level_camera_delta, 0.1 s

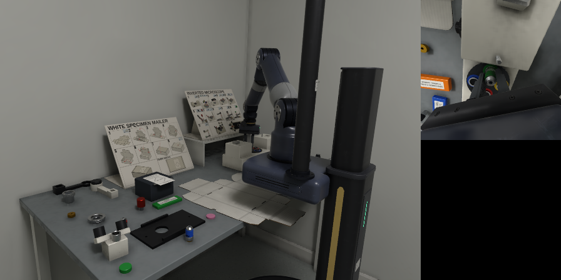R 225 397 1603, 0 100 0, -97 0 26, 24. Base. Camera 1265, 0 22 97, 100 -2 0

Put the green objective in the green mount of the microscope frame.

R499502500500553500494 B500500500
